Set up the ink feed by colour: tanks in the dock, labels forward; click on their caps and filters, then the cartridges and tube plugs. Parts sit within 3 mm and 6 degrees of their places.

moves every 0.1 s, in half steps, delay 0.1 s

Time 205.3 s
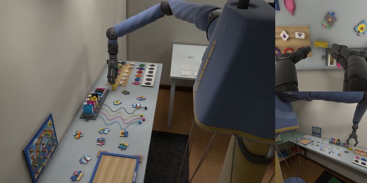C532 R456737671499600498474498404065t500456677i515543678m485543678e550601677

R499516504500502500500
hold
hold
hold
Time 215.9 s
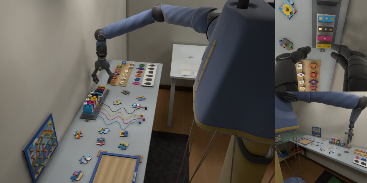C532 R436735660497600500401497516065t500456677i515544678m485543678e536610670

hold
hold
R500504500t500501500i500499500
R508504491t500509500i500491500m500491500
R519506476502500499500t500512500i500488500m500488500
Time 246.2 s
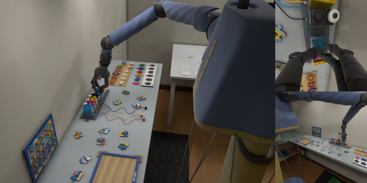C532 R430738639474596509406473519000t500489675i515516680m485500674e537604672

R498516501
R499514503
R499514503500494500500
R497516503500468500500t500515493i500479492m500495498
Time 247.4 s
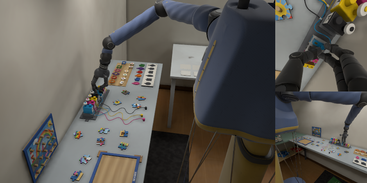C532 R429740639473596493410472466000t500491674i515517680m485499673e539602673

R506518500500552500500e502508499
R503518501502514499500
R497518503501464497500
R497518505499460498500
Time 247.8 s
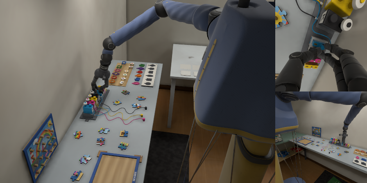C532 R429740638472596495408472473000t500492673i515517680m485499673e539603673

hold
hold
hold
R504516501502530499500
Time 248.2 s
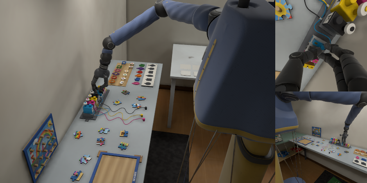C532 R429740639473596492410472466000t500492673i515517680m485499673e540603673

R508518499502562499500e500506500
R509518497500576500500
R508520497500566500500
R504522501501516497500
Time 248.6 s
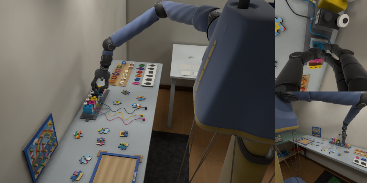C532 R430741638472596504404472505000t500492673i515517680m485499673e539604673

R499522504501462497500
R498524507501436497500e506486504
R498524507501442497500
R501524504501486497500
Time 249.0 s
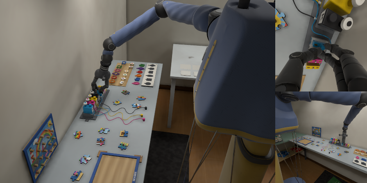C532 R430741638472596497407472478000t500492673i515518680m485499673e539603673

R506524500499532498500
R509522497499562498500
R509522497501564497500e489514493
R506522500501516497500e495500497
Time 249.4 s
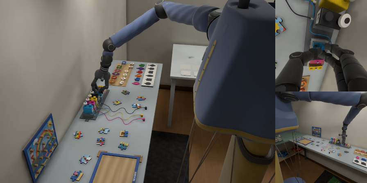C532 R431742638472596505405472510000t500493673i515518680m485499674e539606672

R499522504501460497500e506490504
R498522507501436497500e508488506
R496520508501440497500
R496512506501462497500
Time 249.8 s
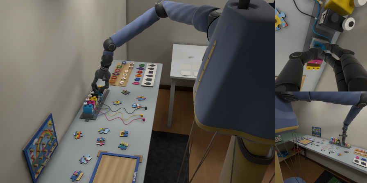C532 R430742638472596496407472478000t500493673i515518680m485499674e540603673

R495504504501484497500
R496502501
hold
hold
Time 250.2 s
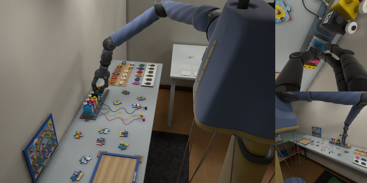C532 R430741639473596495408472471000t500492673i515518680m485499673e539603673

Rt500522488i500469486m500489494
Rt500509495i500481492m500501499
Rt500493502i500496497m500515504
Rt500487503i500501498m500520504
Rt500486503i500501498
Rt500486503i500501498
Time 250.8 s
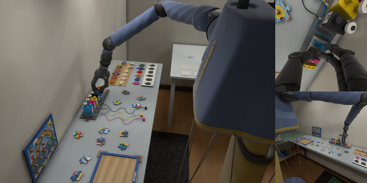C532 R429741638473596495408472471007t500487674i515519679m485513677e539603673

Rt500487504i500501499
Rt500488504
R501504504t500492503i500500501
R500490506
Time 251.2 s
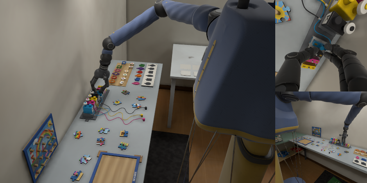C532 R429741638473596495408472471018t500479676i515520677m485519678e539603673

R501482508499500498500
R503480509498500494500
R508488510497500491500t500503499
R513496514495500487500t500505499
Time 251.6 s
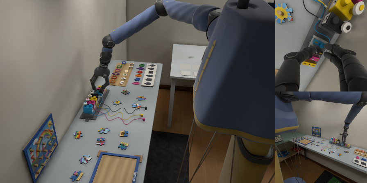C532 R430737639475597494408475471024t500473678i515520678m485520678e540600673

R513504514498500488500t500505499
R508510510499500492500t500503499
R502514506
R501518504
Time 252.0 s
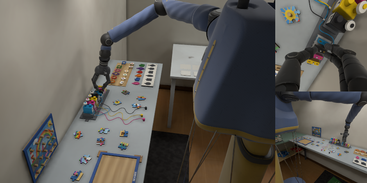C532 R433737641482598493406480472019t500478677i515519678m485520678e538600672

R501518502
R503520501
R503526501
R505532503499500498500e497502499
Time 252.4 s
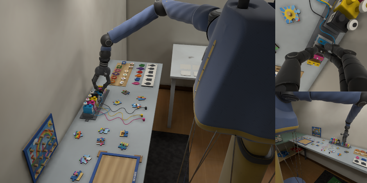C532 R433738641481598492406480472018t500479676i515519677m485520678e539601672

R508536504
hold
R505526503i500500503
R503514501i500500504
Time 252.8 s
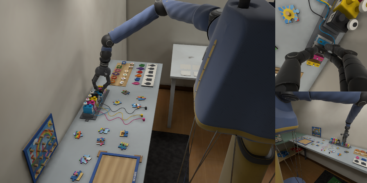C532 R433739641480598491406478472018t500479676i515520676m485520678e539601673

R500504500
R498496501
R498492501i500501502
hold
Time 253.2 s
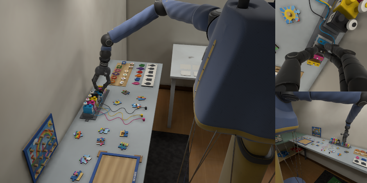C532 R433737641481598492406480472018t500479676i515520679m485520678e539600673

Ri500500499
hold
hold
R504494499i500500499
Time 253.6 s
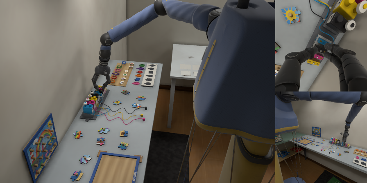C532 R433736641482598492406480472018t500479676i515520679m485520678e538600672

R515482495
R545482483502502499500
R575492472504502499500e553484524
R593502464506502498500e559488524
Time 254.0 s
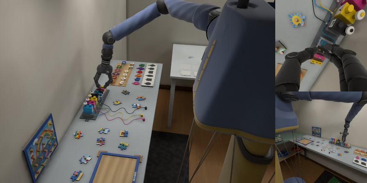C532 R442733637482598494406481472018t500479676i515520678m485520678e545597676

R595506462506502498500e556494521
R596510459508504497500e551496519
R596514459508504497500e545502514
R597512461508504497500e542498513
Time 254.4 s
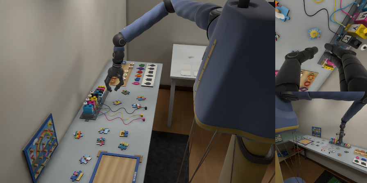C532 R460733630483598500405483474018t500479676i515520678m485520678e553597679

R597512461509504497500
R597512461509504495500
R597512461509504495500
R597514461507504496500e521506506
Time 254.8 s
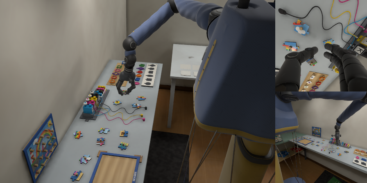C532 R484735620485599508404487476018t500479676i515520678m485520678e562598682

R596514459508504497500e511504501
R594516460508504497500
R594522460507502496500
R589534463507502496500
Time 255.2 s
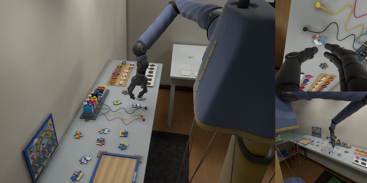C532 R504738611487598514403490478018t500479676i515520678m485520678e564601682

R576542470505502496500e482526489
R550544479503502497500e478522493
R525538492
R508524499
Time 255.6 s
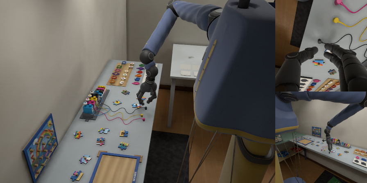C532 R516746606488598517403492479018t500479676i515520678m485520678e560606680

R501510502
hold
hold
R497504503500492500500
R497506503500484500500
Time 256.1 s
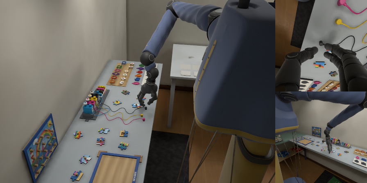C532 R516746606488598517403492477018t500479676i515520678m485520678e561606680

R499510503500480500500
R499514503500482500500
R499522503
R499528503
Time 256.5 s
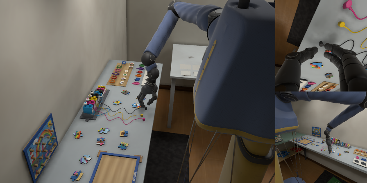C532 R516749606486598516406492466018t500479676i515520678m485520678e563607681

R498526501e513522502
R499520503e520522504
R499512503e514512504
R499506503e507502502
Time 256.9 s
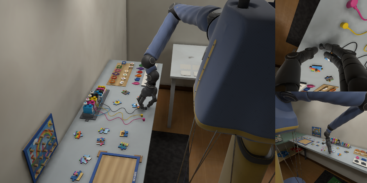C532 R516752606486598516406492466018t500479676i515520678m485520678e564611681

Re505500503
hold
hold
hold
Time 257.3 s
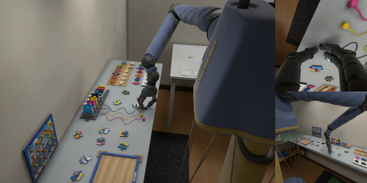C532 R516752606486598515406492466018t500479676i515520678m485520678e565611681

hold
Rt500505500i500495500m500496500
hold
Rt500505500i500495500m500496500
Rt500505500i500495500m500496500
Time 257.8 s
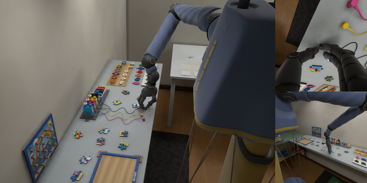C532 R516752606486598515406492466010t500483677i515516678m485516678e565611681

Rt500499500i500499500m500496500
Rt500499500m500496501
Ri500500499m500496500
Rm500495500
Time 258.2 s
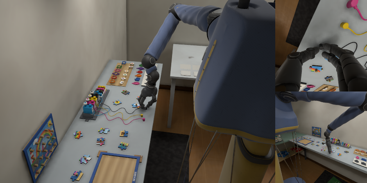C532 R516752606486598515406492466009t500482677i515515678m485512678e565611681

Rt500501500i500499500m500499500
Rt500513494i500489496m500491496
Rt500525488i500480492m500483492
Rt500532482i500473487m500477487
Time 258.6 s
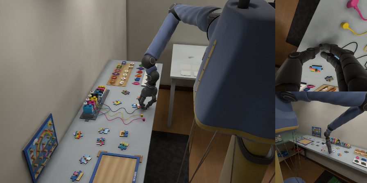C532 R516752606486598515406492466002t500486675i515515678m485506676e565611681

R499496503t500527484i500472486m500483490
R499484503t500526485i500469485m500486492
R497460503498502501500t500525486
R493432504498504501500e520464510
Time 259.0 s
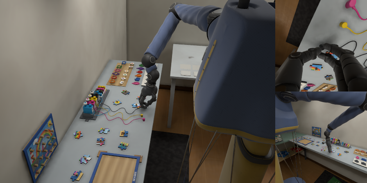C532 R516748606486598515406492466000t500490674i515516679m485499673e567609682

R482412510499510503500e518454511
R468404517497514503500e520450508
R450410527496516501500
R431424538496518501500
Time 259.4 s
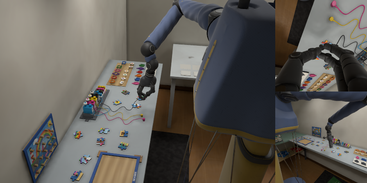C532 R510728609485598514404489475000t500490674i515516679m485499673e572600684

R412446547497520503500
R402470554499522503500t500525487i500468484
R398490556499522503500e472488497
R396500554497522505500e468488492
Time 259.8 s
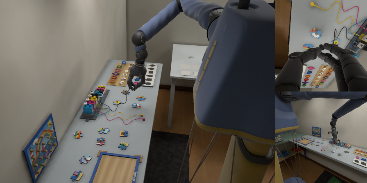C532 R491720619485598514401487490000t500490674i515516679m485499673e568596683

R398504554497522505500e466490493
R398506554498522507500e466494493
R398506556498522507500e465498491
R398506556498520507500e462498488
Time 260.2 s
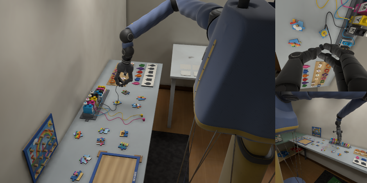C532 R470720630484598515402483506000t500490674i515516679m485499673e559595681

R397508556498520507500i500467483
R396508554498520507500
R400516553500520506500
R402528552500518506500e446506478
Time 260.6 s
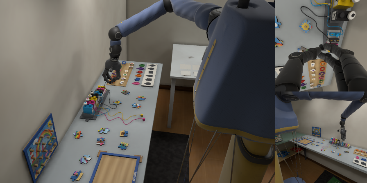C532 R448722642483597516404480521000t500489674i515516679m485499673e548596677

R412546547500514506500
R431562538499512504500
R458566525501510504500
R477552514
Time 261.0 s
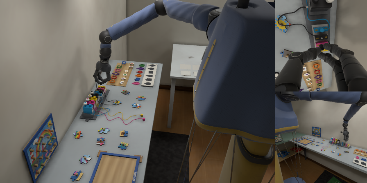C532 R433732649482597517407478530000t500489674i515516679m485499673e537601672

R493534504
R501518502t500524487i500467482
hold
hold
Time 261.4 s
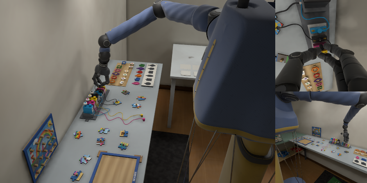C532 R433736650481597518408477530000t500489674i515516678m485498673e536604671

hold
R495508491492500503500
R494512481487500505500
R494512483489500504500
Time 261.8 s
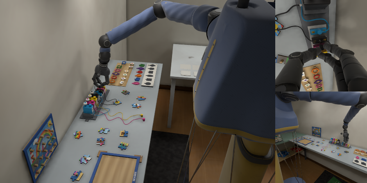C532 R432737648480597513408476531000t500489674i515516678m485498673e538604672

R494512489
R496516495e497498499
R497518499e500498500
R500516500t500524488i500466482e503500501
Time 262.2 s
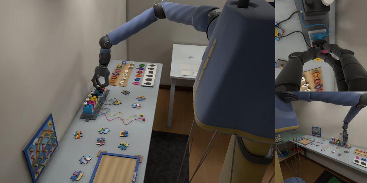C532 R432739646479597511408476532000t500489674i515516678m485498673e537605671

R501516502498494501500e508502504
R499514504498468501500e513492508
R498514507499442498500
R496516508499426498500
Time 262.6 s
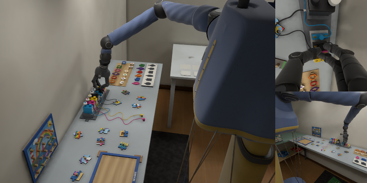C532 R432740646477597508405476518000t500489675i515516678m485498673e538605672

R496516508500428500500
R498516507500452500500
hold
hold
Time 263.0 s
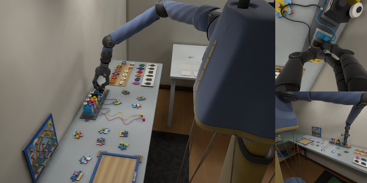C532 R431740646476597498405476478000t500489675i515516678m485498673e541603673

Rt500523488i500465481
R501516502499506498500
R502516499499530498500e497500499
R504516499500548500500
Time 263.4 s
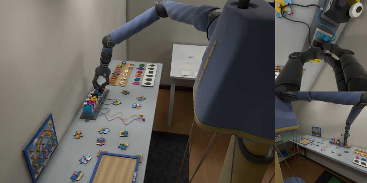C532 R431740646476597500404476487000t500489675i515516678m485498673e540603673

R501516502502512499500t500528484i500471487
R497516505502464499500
R497516505499460498500
R499516504
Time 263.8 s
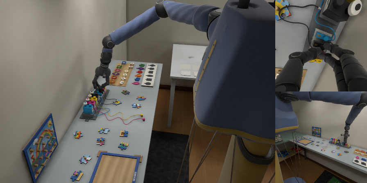C532 R431740646476597498405476480000t500491674i515517679m485499673e541604673

hold
hold
R503516501502530499500e500500500
R504516499502562499500e495504497
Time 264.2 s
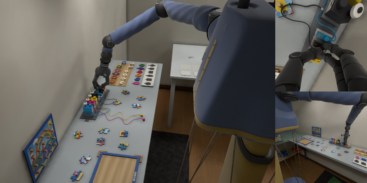C532 R431740646476597498405476480000t500491674i515517679m485499673e541604673

R505518496500576500500e489514493
R506520498500568500500e487516492
R503520501501516497500
R500522506501460497500
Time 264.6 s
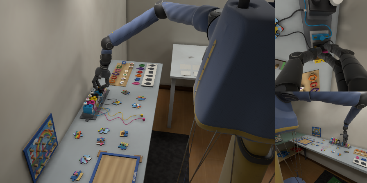C532 R432741645477597509406476522000t500491673i515517679m485499673e538605672

R499524509501436497500
R499524509499444498500
R502524506499486498500e505496503
R503524501499532498500e495502497
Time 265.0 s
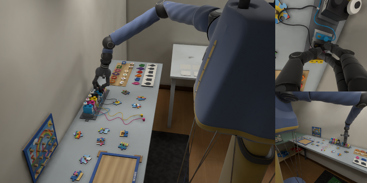C532 R432741646475597501403475492000t500492673i515518679m485499673e540604673

R504524499501562497500e487514492
R504524499501564497500e484514491
R501522504502516499500
R499522509501460497500
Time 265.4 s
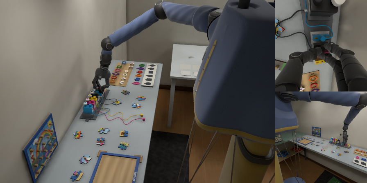C532 R432741645477597508406476522000t500492673i515517679m485499673e539606672

R499522511501436497500
R498520511501440497500
R494512508501462497500e503484503
R494504506e501486502
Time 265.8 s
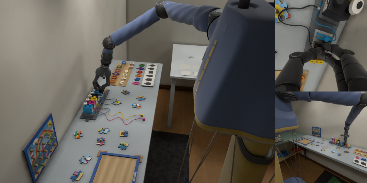C532 R432741646475597500404476486000t500492673i515518679m485499673e541605673

R495504504
hold
R497504505500500500500
hold
